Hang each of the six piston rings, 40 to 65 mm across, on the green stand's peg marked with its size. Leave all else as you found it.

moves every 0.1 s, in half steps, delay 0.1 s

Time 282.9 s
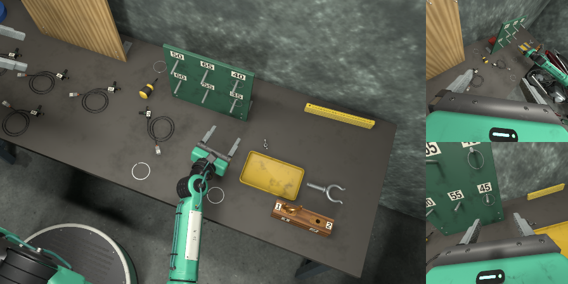C568 R506792371547528584587503450083e473774229 L375724406576564511530480407110e269757395

R476524398470512517500e526430435
R478528398470512517500e522430443
R481534402470514517500e518434451
R483540415474512515500e512448463
R485542431478510514503
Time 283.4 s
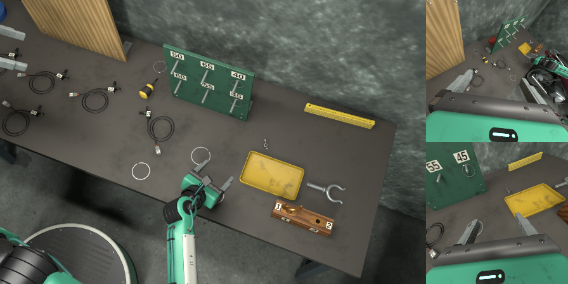C568 R500800343549557567580502440083e478756213 L375724406576564511530480407110e269757395

R492538453483508510500
R495532474489506506500
R496522488
R498508497
R499500498
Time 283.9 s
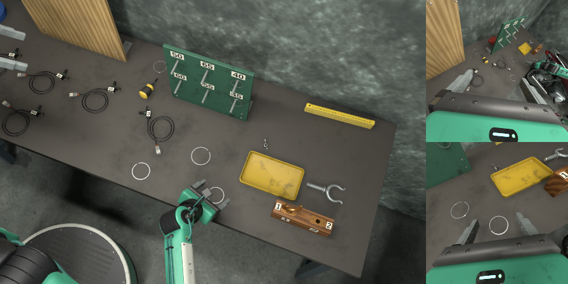C568 R498809335548567557577500436086e478755212 L375724407576564511530480407110e269757395

hold
hold
R501508502500500500487
R502520506500500500483
R500532507
R501540504
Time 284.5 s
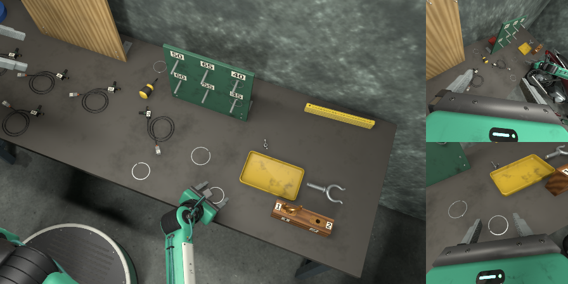C568 R499813336548567557577500436069e477758213 L375724406576564511530480407110e269757395

R498530501
R497516500e491516504
R499506498e494510502
R499506498e498506504
Re501504504
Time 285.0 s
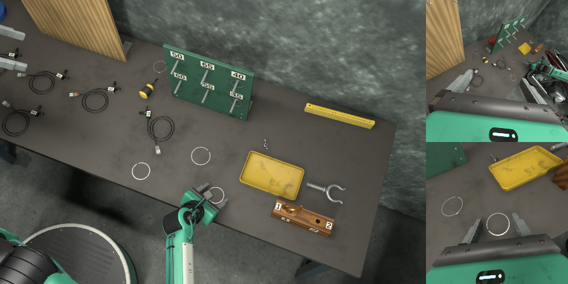C568 R499818336548566558577501436069e475761214 L375724406576564511530481406110e269757394

R499506498497500500494
hold
hold
R502506496497500500500
R502506496497500500489
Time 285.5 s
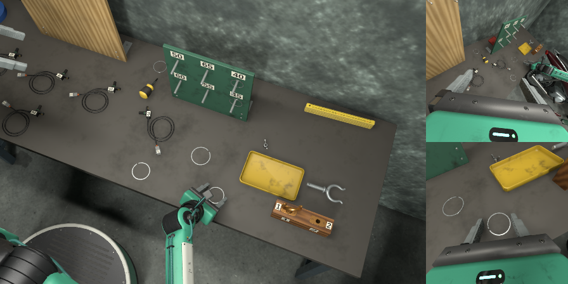C568 R499818337547566558577501436063e475761214 L374724407576564511530480407110e269757395

hold
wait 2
R502506496497500500497
hold
hold
R500488500502498496500
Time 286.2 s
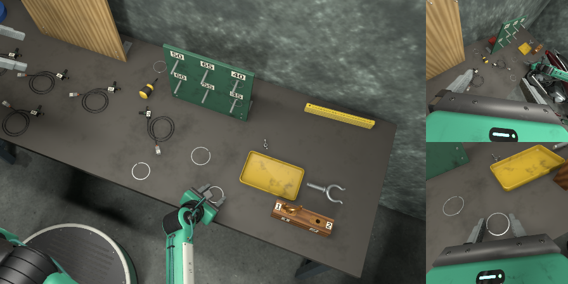C568 R499818337547566558577501437054e475761214 L374724406576564511530480407110e269757395

R496468508508496494500e495502494
R488442527517494490500e488514497
R477428545524490485500e484526505
R471426562527488482500e479542518
R469434571528488484500e473558531
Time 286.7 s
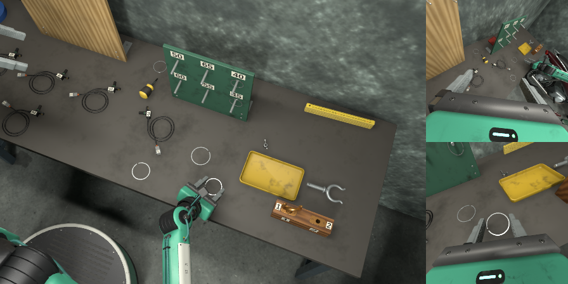C568 R496806344548553570581502442054e472766214 L375724406576564511530480407110e269757395

R467442580530488483500
R467446583531488481500
R468452584530488483500
R471456587528488481500
R476460591528486481500
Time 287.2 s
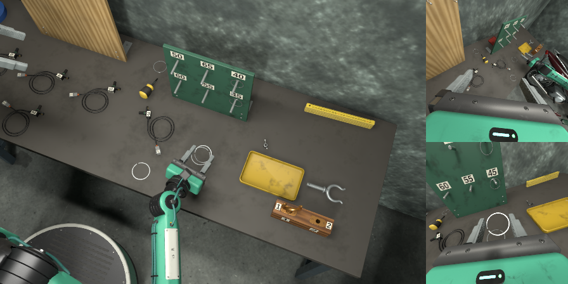C568 R488791367546523586588503452054e462785228 L375724406576564511530480407110e269757395

R480468590530486483500e443568581
R487474582526488485500e438564580
R493480570523490488500e442552576
R501488552517494490500
R505494534510496493500
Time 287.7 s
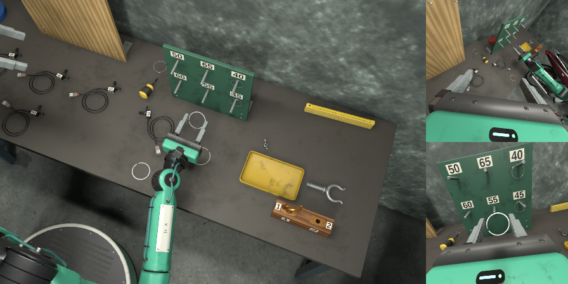C568 R484783389538496592592501462054e448799248 L375724407576564511530480407110e269757395

R503498518
R503498508503498500500
hold
hold
hold
